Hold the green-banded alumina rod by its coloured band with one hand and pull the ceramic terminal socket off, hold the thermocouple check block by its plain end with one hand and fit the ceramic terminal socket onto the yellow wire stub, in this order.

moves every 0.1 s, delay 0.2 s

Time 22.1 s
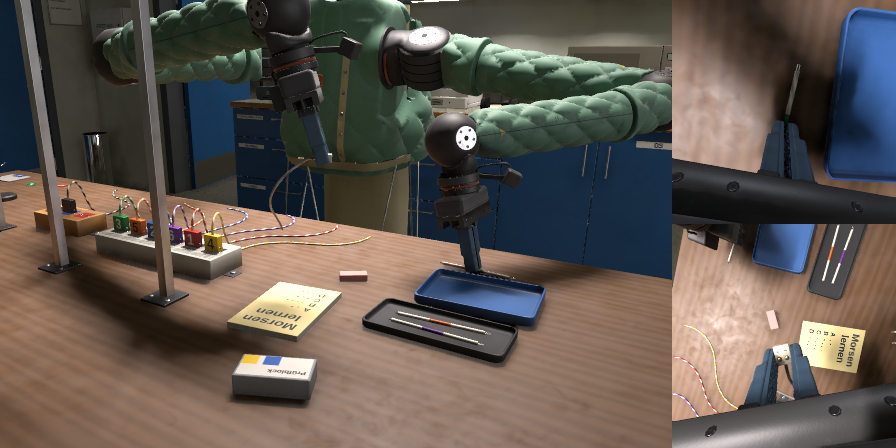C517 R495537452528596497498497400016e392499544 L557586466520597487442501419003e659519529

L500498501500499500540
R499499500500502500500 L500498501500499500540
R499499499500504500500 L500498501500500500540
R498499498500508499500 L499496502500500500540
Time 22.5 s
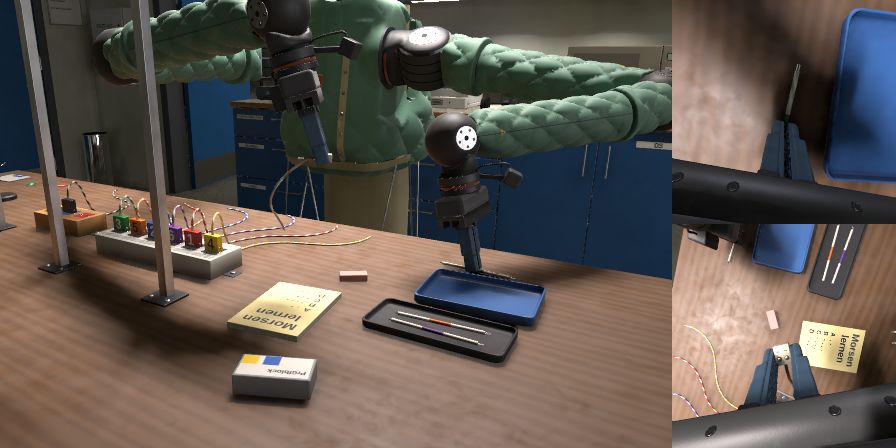C517 R495537451528596496497497400016e392499544 L557586466520597487442501418014e659519529

R498499496500512499500 L499493502
R497499494500515500500 L498487502
R498499493499517500500 L497480502
R498500493499517500500 L494474498500499501500e495495493
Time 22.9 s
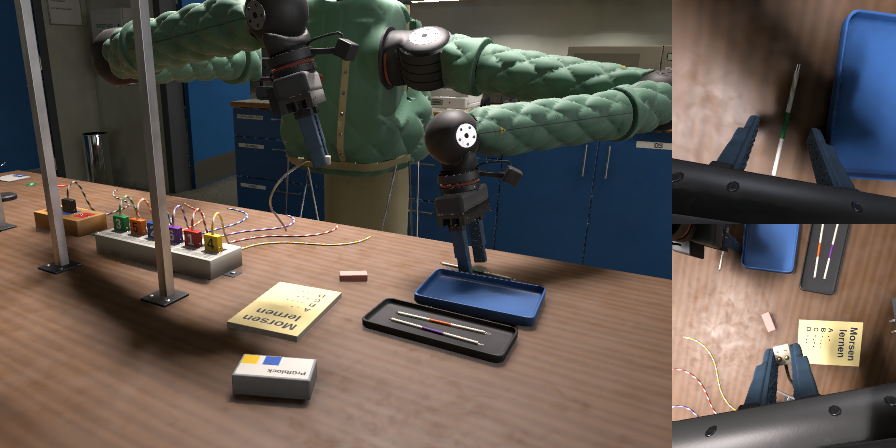C517 R494538449527596492481498402016e391499544 L557583466520597487442501418054e659518529

R497500493500518500500 L490470492501497503500e492497490
R497500493500518499500 L486470481502495505500
R497500492500518499500 L483473472503493508500
R496500492500517500500 L479479462504491510500
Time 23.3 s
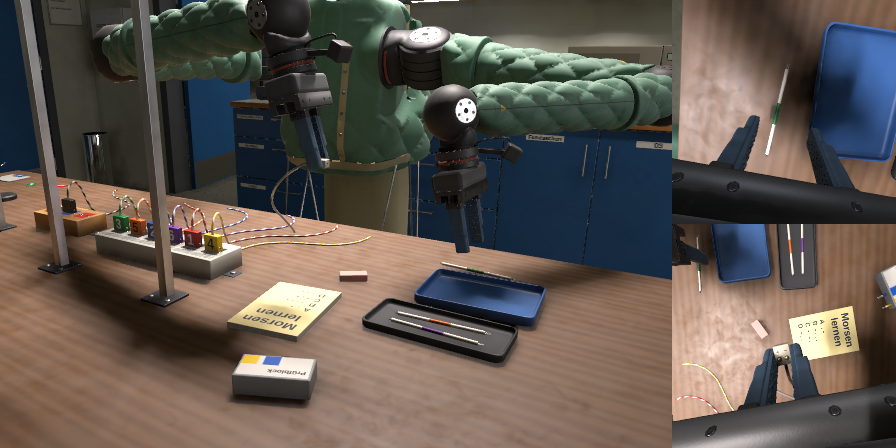C517 R493538446525596486456498410016e391497544 L553572462516598489446500416054e656517526

R497499493500517500500 L476485457504490511500
R497499493499518500500 L472491455504490511500
R496500493499518500500 L470495455504490511500e467512473
R496500493500518500500 L469497455503490511500
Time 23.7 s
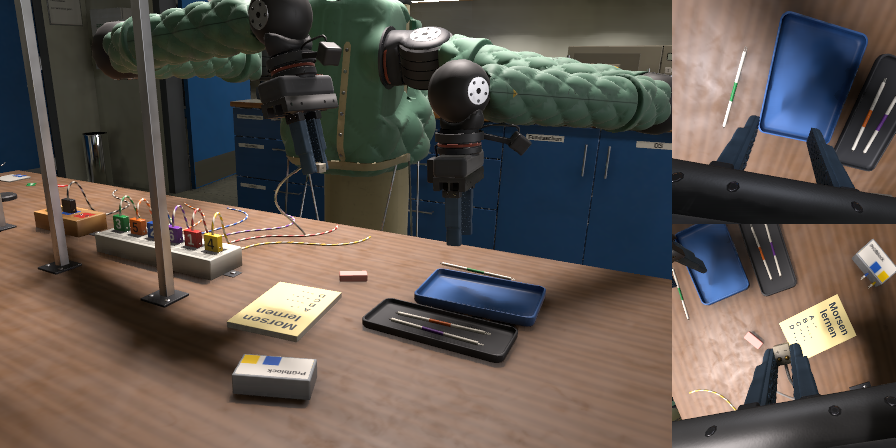C517 R492539442521596480435498424016e392495544 L544566444502600497458498409054e646521517

R497500494500518499500 L469497455503490511500
R497500494500517500500 L468498456503491510500
R497501493500518500500 L465497456502492509500
R496505491500518500500 L465498458501494507500
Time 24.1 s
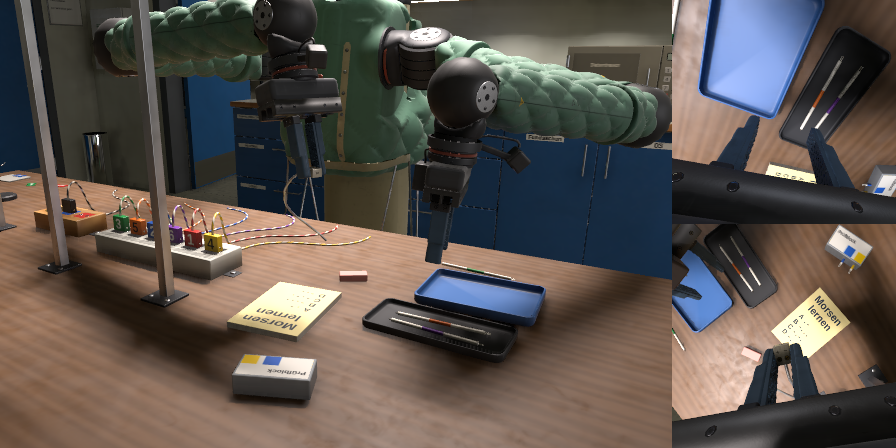C517 R490540438515596475417499444016e394494543 L531566425487599502472499404054e632525507

R495510489499517500500 L463497459501495505500e449509474
R494515487500518500500 L461498458501496504500e444505473
R494518486500518500500 L462498459500496503500e443502475
R495520485500517500500 L463498460500496503500
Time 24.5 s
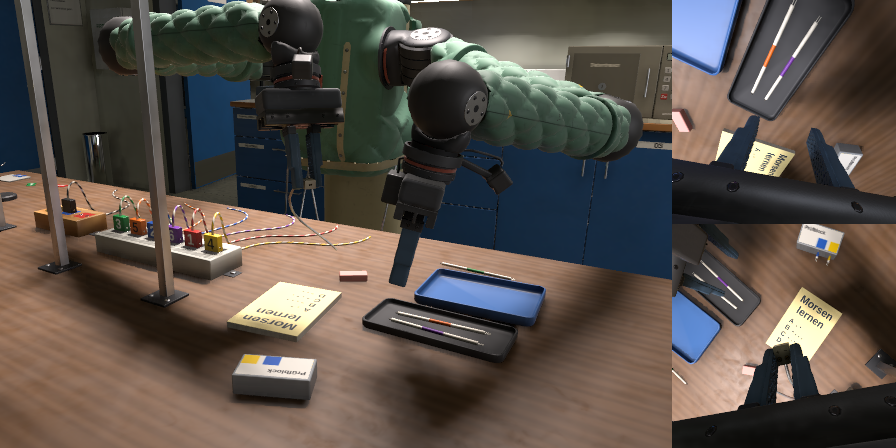C517 R488545433509596472406499467016e397494542 L515566406478597504479500402054e613528496

R495520485499517500500 L464498462500497504500
R494520485499518499500 L467503465500497503500
R494520485499518500500 L471508469500497502500
R494517487500516500500 L478512477499498502500
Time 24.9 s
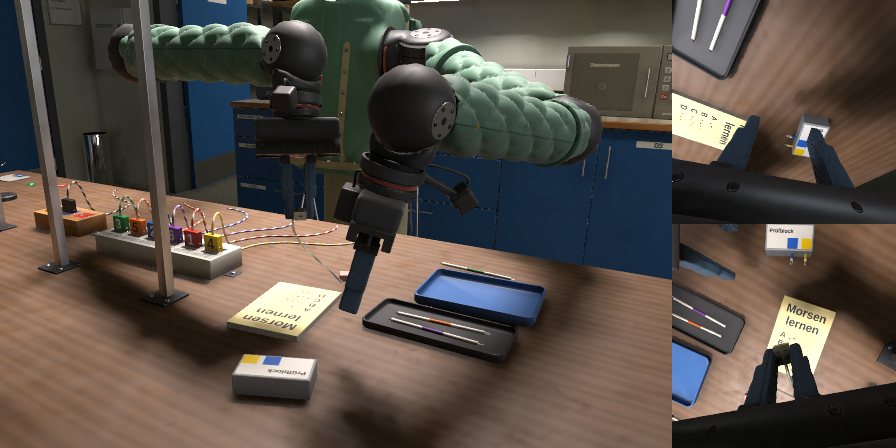C517 R486554426502596471400500493016e403498539 L501566390473596505484501401054e591528488

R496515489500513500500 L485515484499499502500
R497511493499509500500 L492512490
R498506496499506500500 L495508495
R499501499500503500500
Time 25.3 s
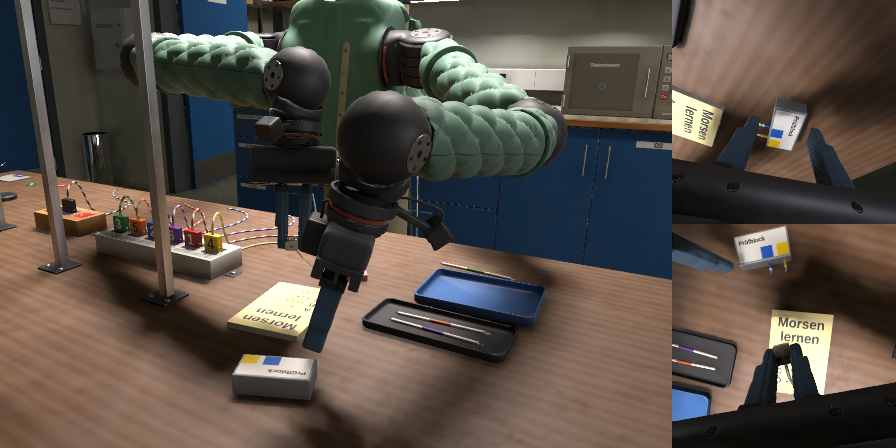C517 R484561420496596471401500512016e409501538 L494573381470595505486501401054e579529486

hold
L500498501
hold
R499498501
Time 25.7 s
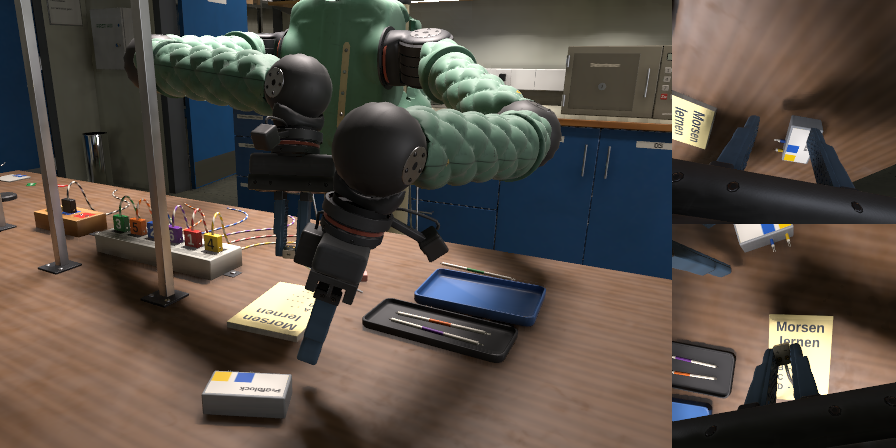C517 R484562420495596471401500515016e410501537 L493574381470595504486500401054e578529486

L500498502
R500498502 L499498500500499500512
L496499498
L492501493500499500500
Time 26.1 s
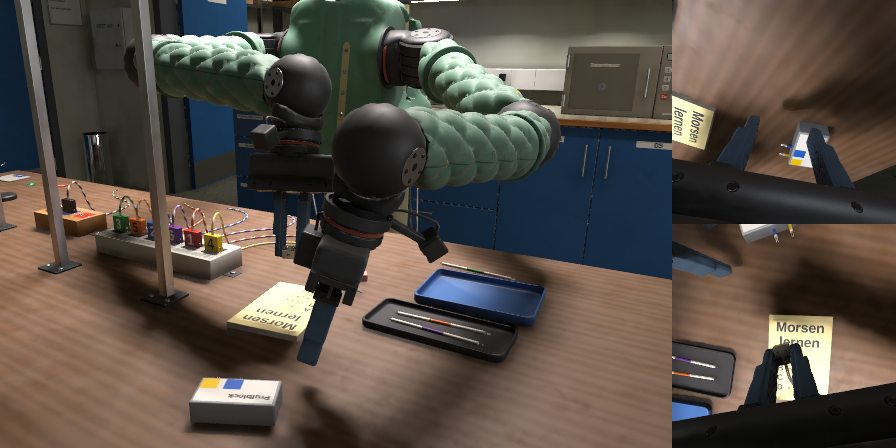C517 R484562420495596471401500514016e410501537 L493574380470595504487500401054e578529486

L487503487500498500500
L483503483499497500500
L483504483499497500500
L486505487
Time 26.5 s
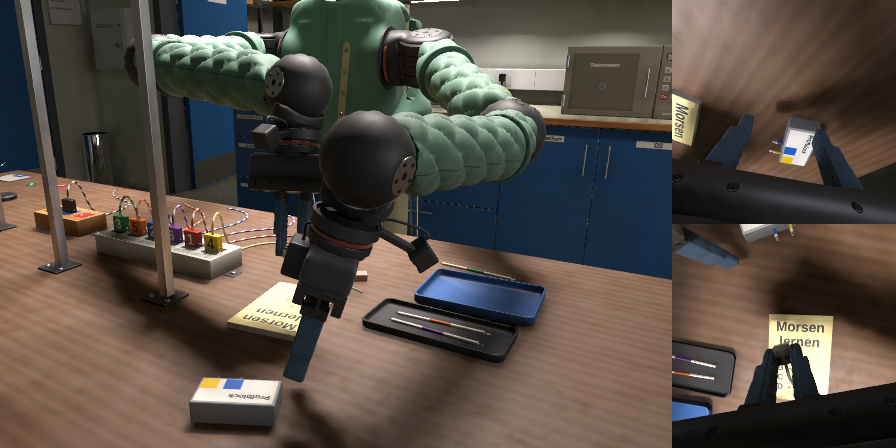C517 R484562420495596472401500514016e410501537 L488576375470595503489500401066e568528484

L490506492499499500500
L493507496
L495509500500499500500
R500498501 L495510503
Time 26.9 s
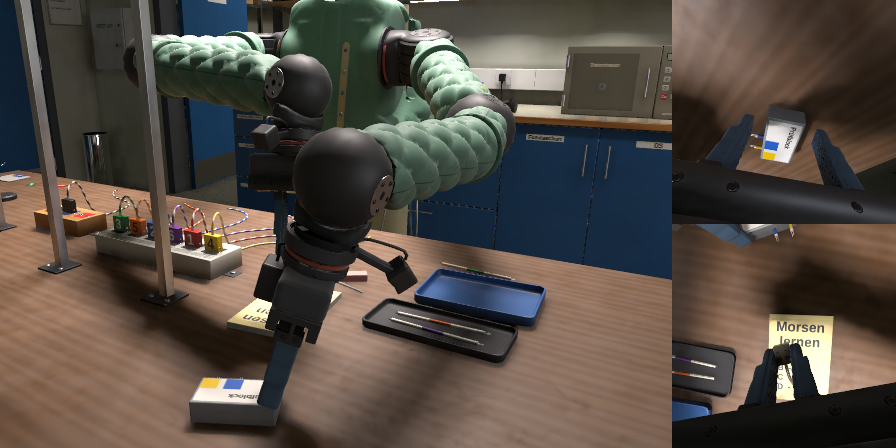C517 R484562420495596471401500514016e410501537 L484579370470595502491500400066e557526483

L496510503
L497507502
L498503503
R499498502 L499500503
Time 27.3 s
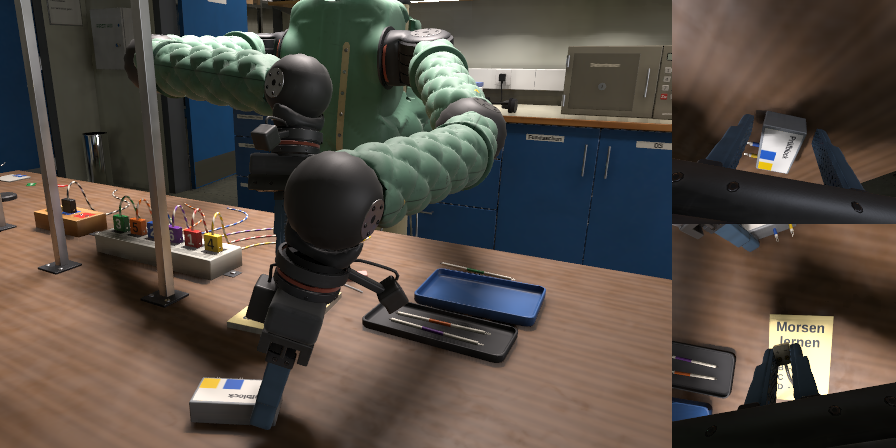C517 R484562420495596472401500514016e410501537 L482584370470595503492500400066e554528484

L499499503
hold
hold
hold
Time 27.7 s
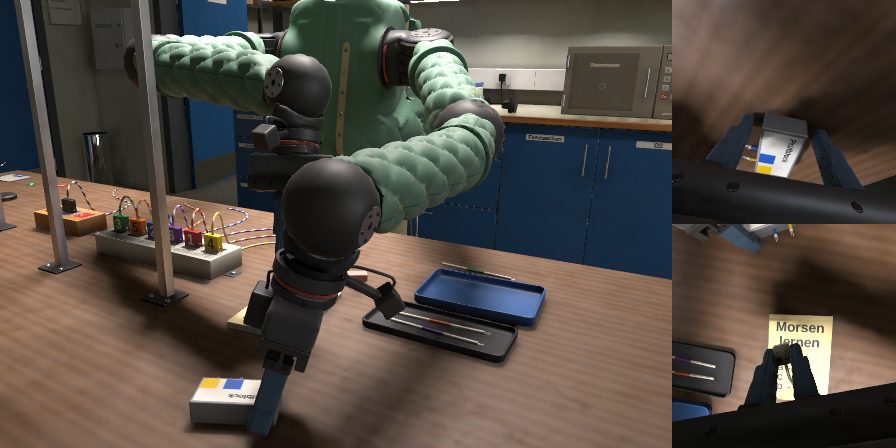C517 R484562420495596471401500514016e410501537 L482585370470595503492500400066e554529484

L500498502499500499460
L500499503499499499460e481494499
L500498503499499500460
L501497502500500500460
L500497502500500500490
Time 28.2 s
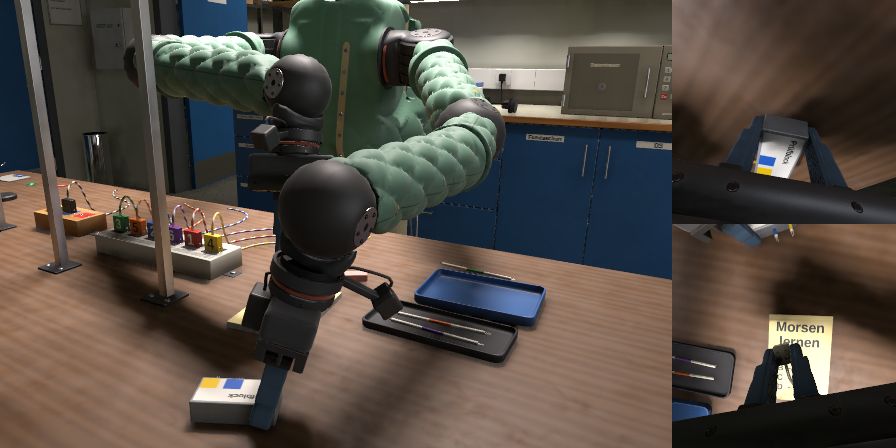C517 R484562420495596471401500514016e410501537 L482585370471596501493499400044e556528484

L499497502500500500490
L500497502500500500490
hold
L500497503
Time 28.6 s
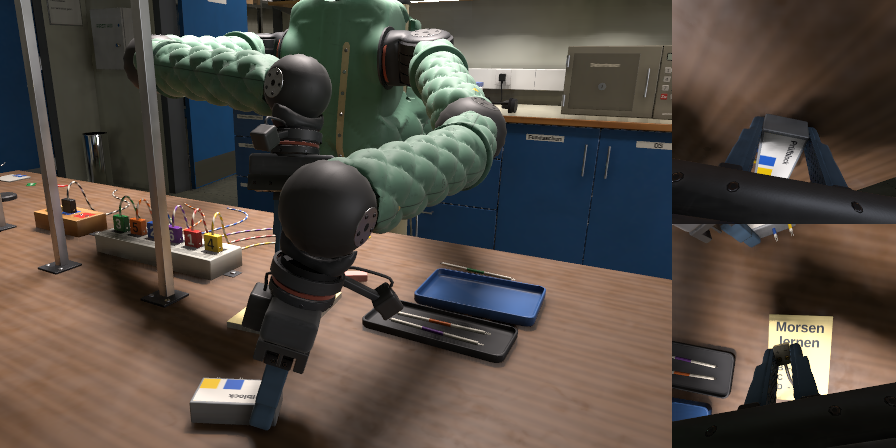C517 R484562420495596471401500514016e410501537 L482585370471596502493500400044e555528484

hold
hold
hold
L500493503
L501489504
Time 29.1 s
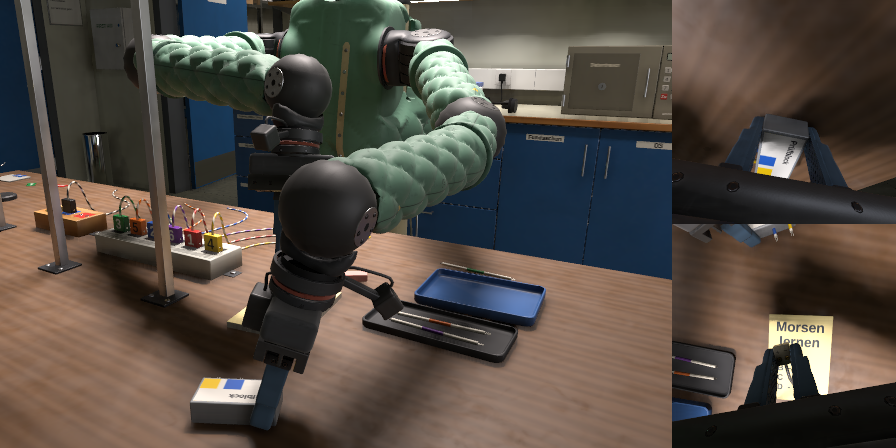C517 R484562420495596471401500514016e410501537 L482585370471596502493500400044e555528484

L503481507
L506475512499501501500
L511469518500502501500
L516468525500502500500
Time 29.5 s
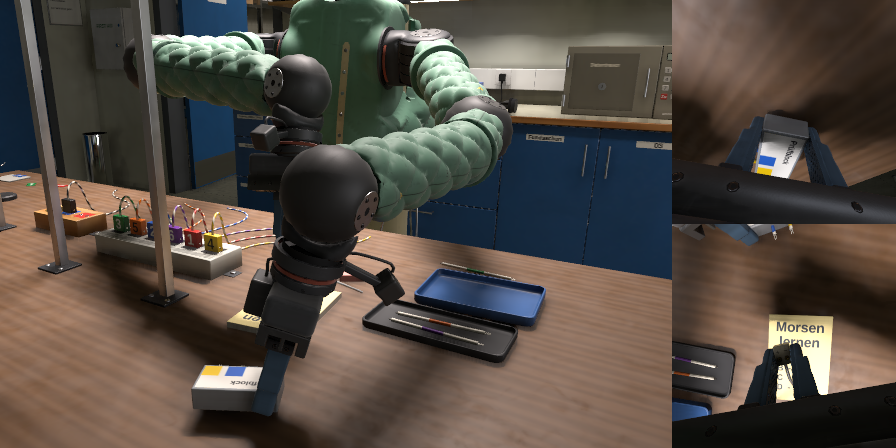C517 R484562420495596471401500514016e410501537 L483579372471596501492499400044e561527484

R500498501 L519468531500502500500
L521472534501503501500e536500505
R500498498 L520476534501503501500e533501506
R498498495 L517481529501502500500
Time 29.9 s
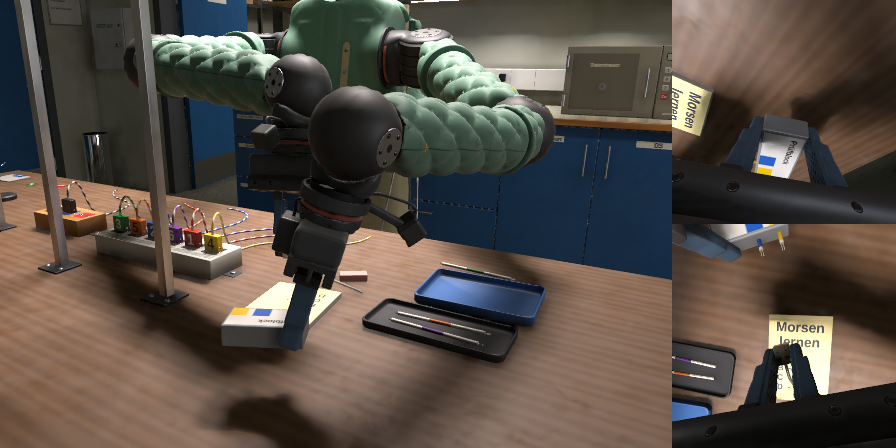C517 R484562420495596471401500514016e410501537 L490568384471596502489499401044e581527486

R498498492500501499500 L511488522501501500500
R497498490499501499500 L506493514
R498499492 L502497508
R498498495
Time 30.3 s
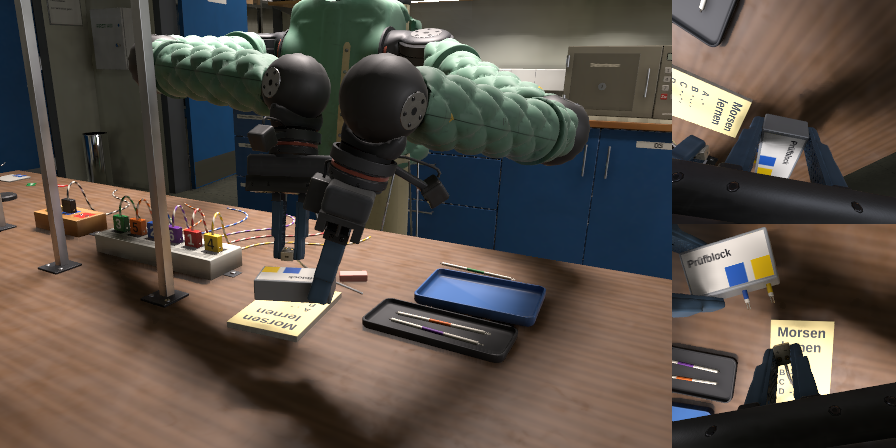C517 R484562416496596472401500515016e413502537 L496563393471596503487499401044e592528488

hold
R500497500 L500497502
hold
hold
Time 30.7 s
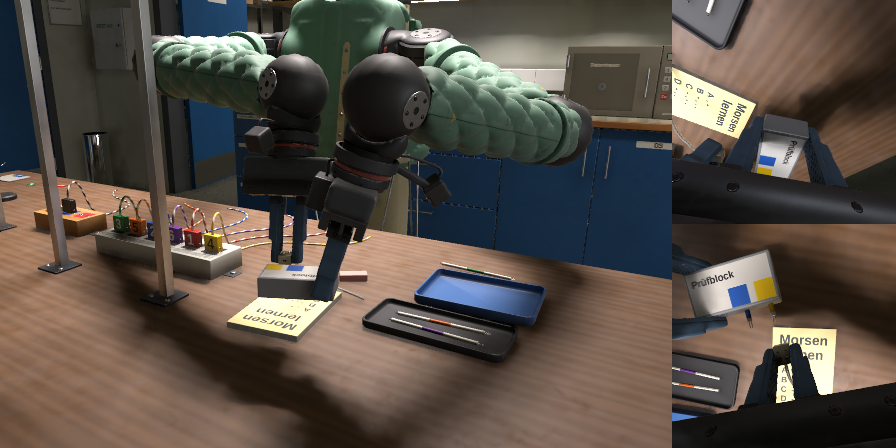C517 R484562414496596471401500515016e415502536 L496563393471596503487500401044e592528489

R499498500
R498498498
R498498496501499500500
R498497494
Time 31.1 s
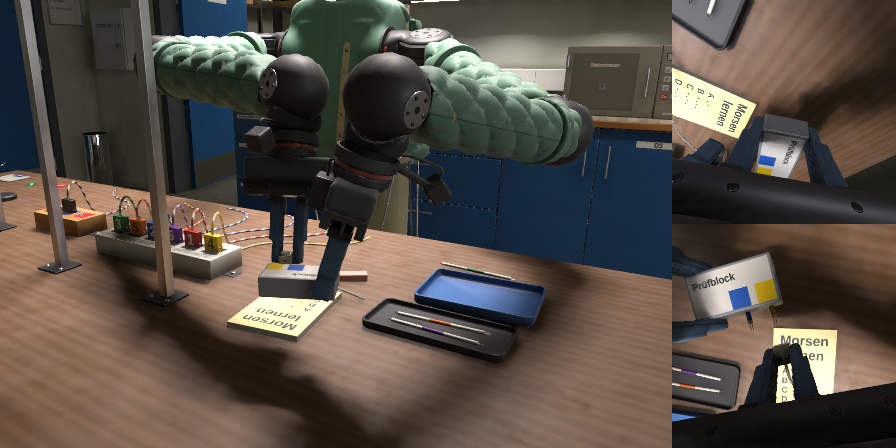C517 R483562413496596471401500515016e415502536 L496563393471596503487499401044e592528489

R498497494
R499497495500500501500
R499498497
R500498499
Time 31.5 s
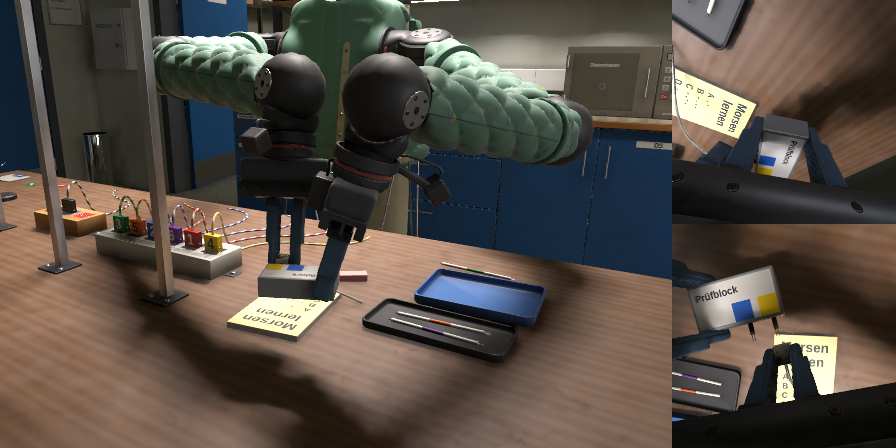C517 R483562410496596472401500514016e419502535 L496563393471596503487499401044e592528489

hold
hold
hold
hold
hold
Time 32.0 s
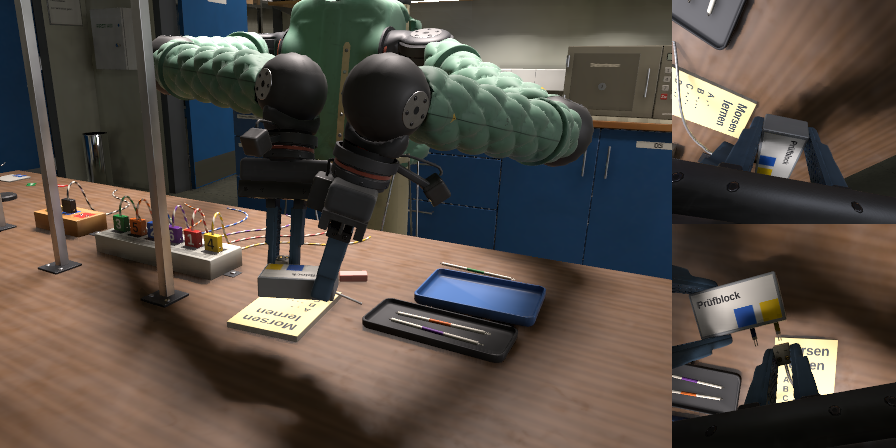C517 R483562410495596472401499514016e420502535 L496563393471596503487499401044e592528489

R500497502
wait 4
R499499501
R499499500
R499498499499499500500
R499497499 L500497502500501500500
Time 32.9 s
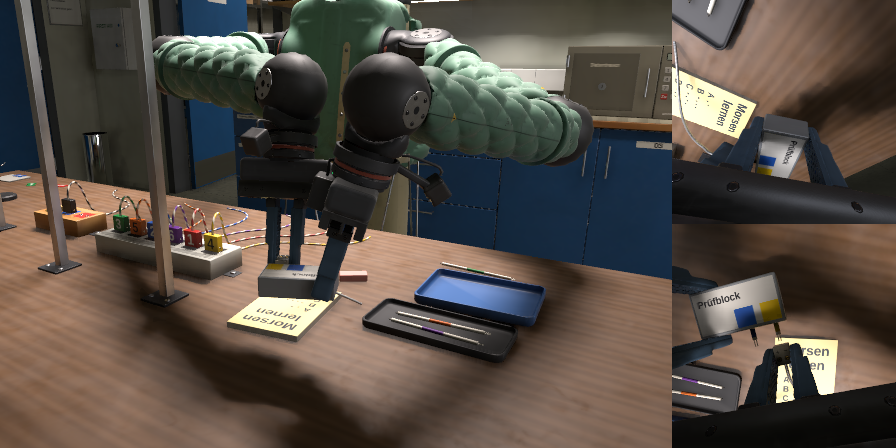C517 R483562409495596472401499514016e421502535 L496563393471596503487499401044e592528489

R499498499
R499498499
R499498499
L499498503
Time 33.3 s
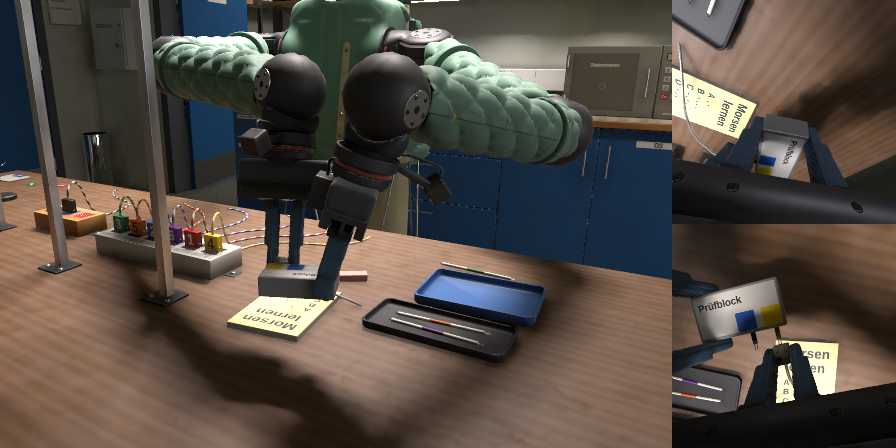C517 R483562408496596472401499513016e421502535 L496563393471596503487499401044e592528489

hold
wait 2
R499497500
R499497499499501501500
R499498498 L500498503500502500500
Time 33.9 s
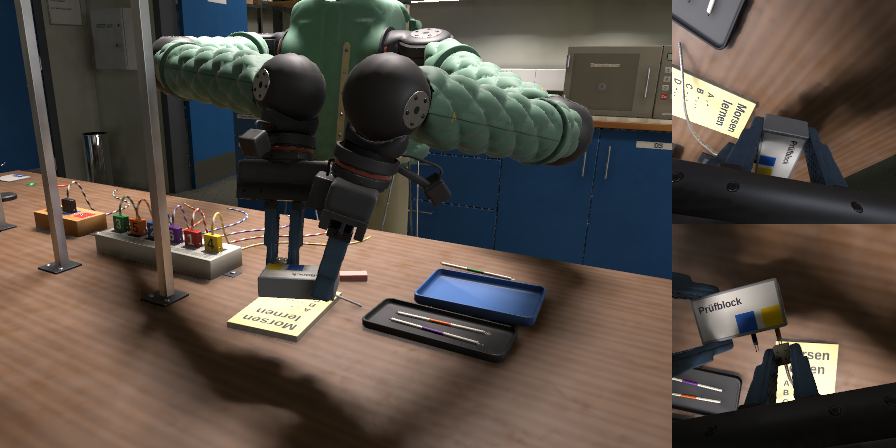C517 R483562408496596472401499513016e422502535 L496563393471596503487499401044e593528489

R499498498
R499498498 L500498504501503500500
R499497499499500500500
hold
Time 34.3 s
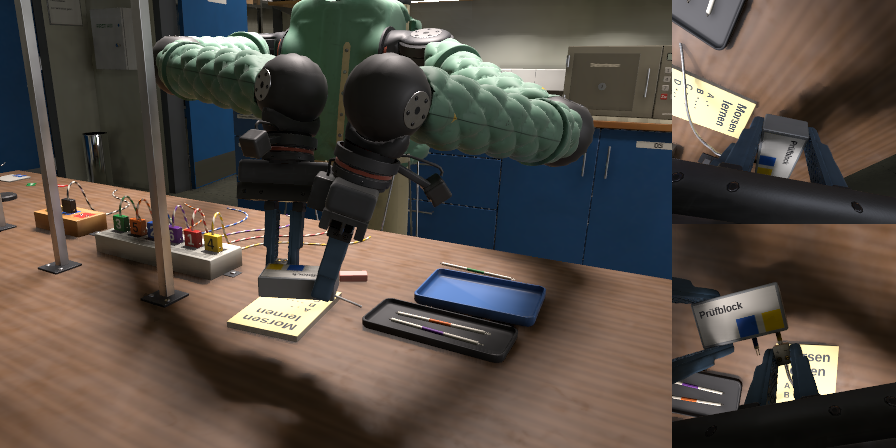C517 R483562407495596472401499514016e423502534 L496563393471596503486499401044e593528489

L499497504
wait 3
R499498501 L499498503500501500500
L499498502500500500500
R499498502
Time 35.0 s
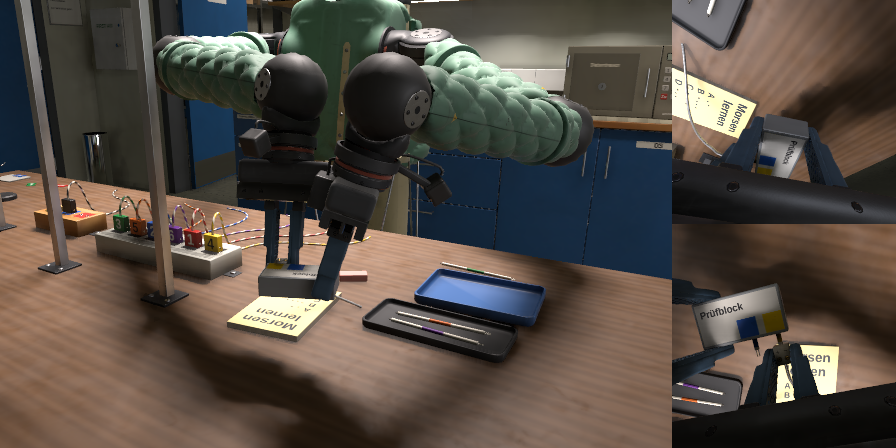C517 R483562407495596472401499514016e423502534 L496563393471596503487499401044e593528489

L500498501500500500500
hold
L500497501
hold
R500497502500500500510
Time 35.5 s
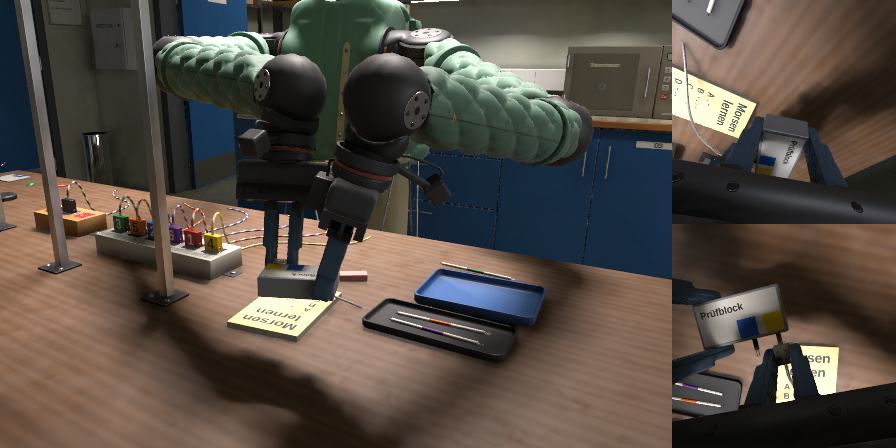C517 R482562407495596471401499514016e423502535 L496563393471596503487500401044e592528489

R500498502500500500507
hold
hold
hold
hold
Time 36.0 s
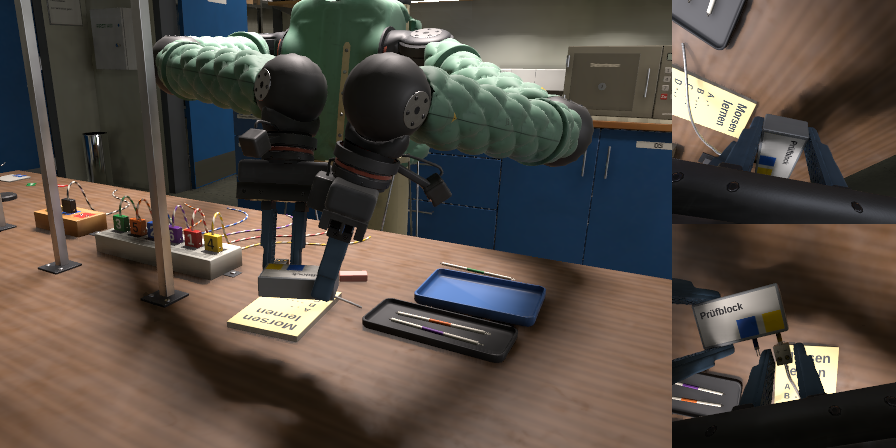C517 R483562407495596471401499514023e423502534 L496563393471596503487499401044e592528489

R499497502
R500495503
R500491504
R501483508 L499498501
R501476513 L499499500
R502469519 L495501494
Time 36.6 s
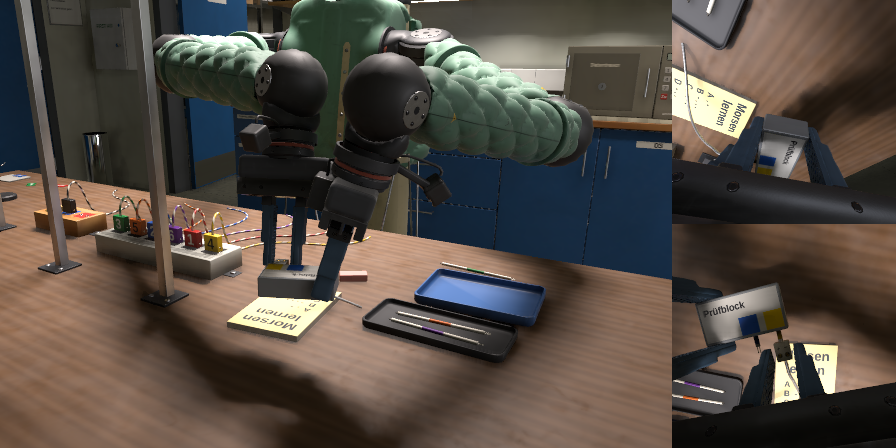C517 R483559408495596471401499514023e421500535 L496563393471596503487499401044e592528488

R502465523 L491506486
R502467522 L485512477
R501476517 L482518470499500500500
R502485511 L482524470
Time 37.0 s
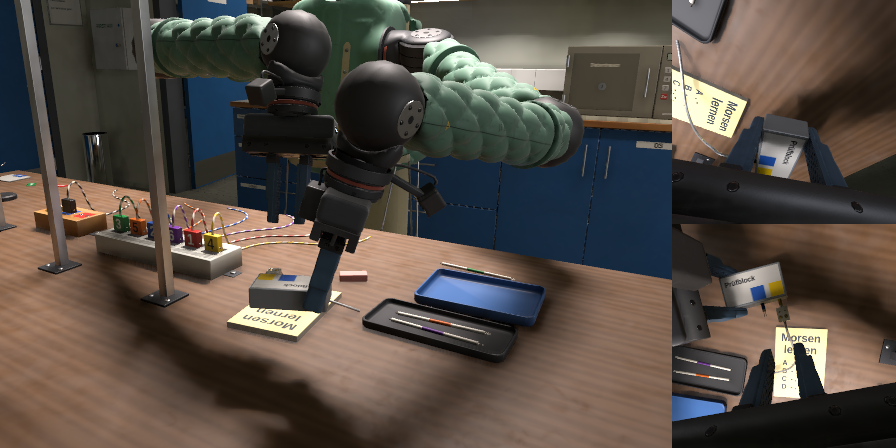C517 R484546416494595470401499514023e413493537 L492566387471596504487500401044e584528487

R501493506 L485526475
L490526484e457502497
R500497502 L495524493499499500500e469504499
L500518499
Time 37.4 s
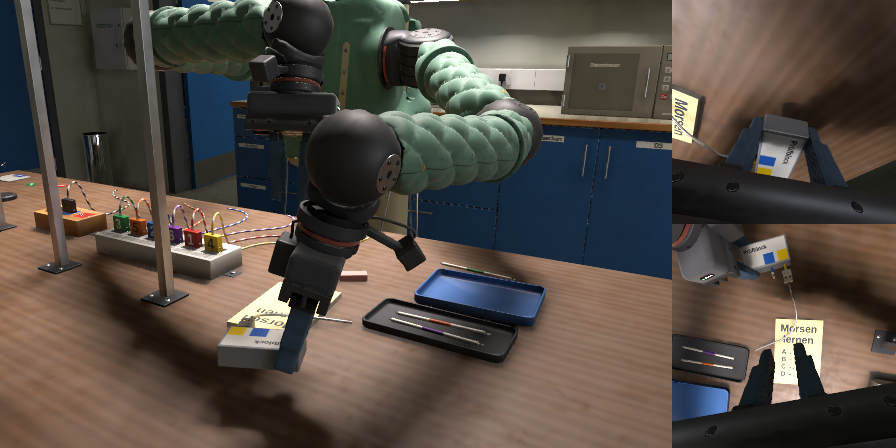C517 R484543419495596471401499514023e411491537 L486578376471596504487500401044e568529484

L499513502
L499506502
L499502502
hold
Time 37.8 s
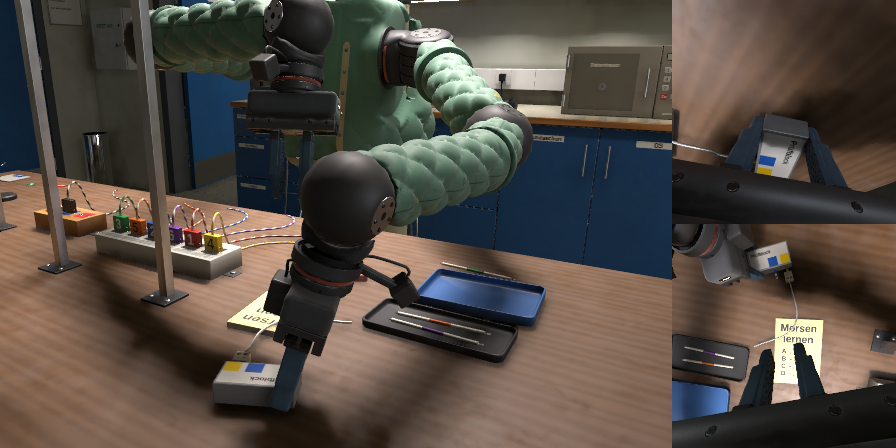C517 R484543419495596471401499514023e411491537 L486585376471596503487499401044e566531485

R499498502
R499498502
hold
L500498501499500500522
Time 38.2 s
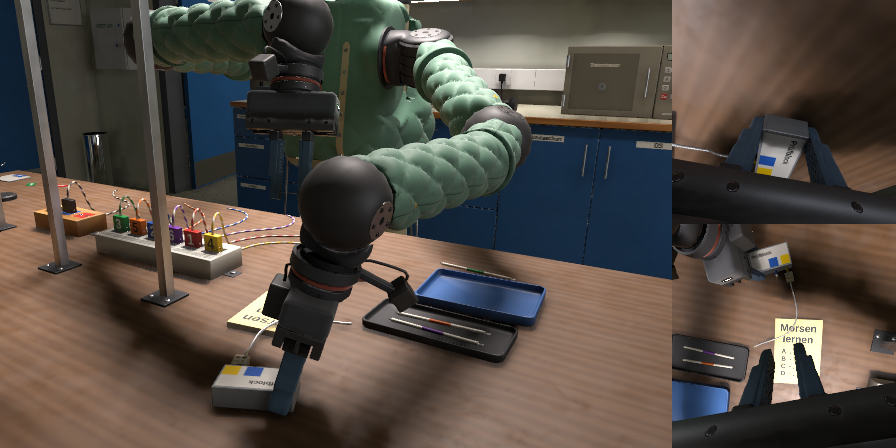C517 R484543419495596471401499514023e411491537 L486585376471596503488499401044e566531485

hold
hold
hold
hold
R500498502
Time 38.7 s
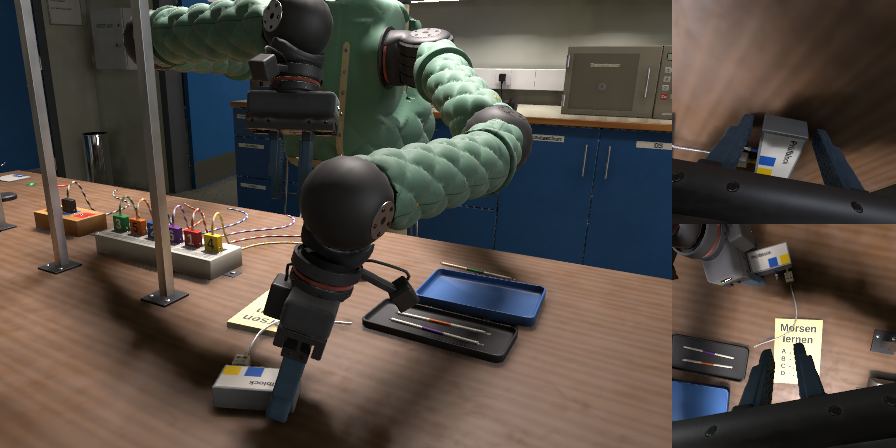C517 R484543419495596471401499514023e411491537 L486586375471596502488498401066e567531485

hold
L500495502
L502491502
L503485501
L504479501
L504469502
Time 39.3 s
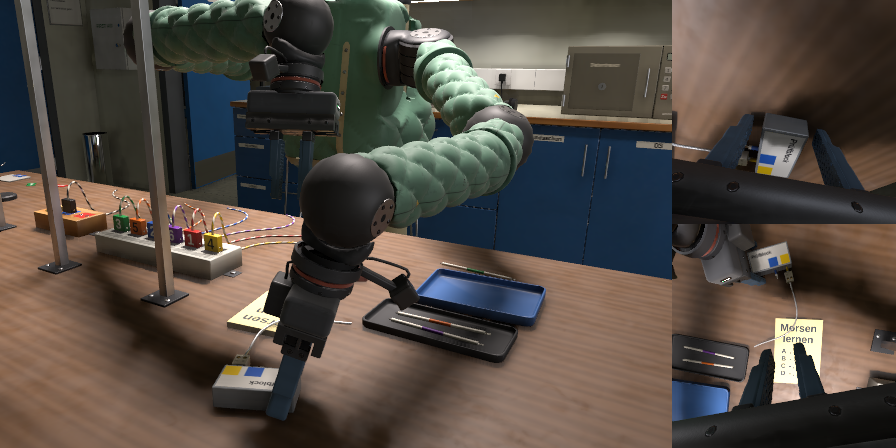C517 R484543419495596471401499514023e411491537 L487584375471596502488498401066e568531485

L504461501
L503460501
L502463501e485481494
L502470502
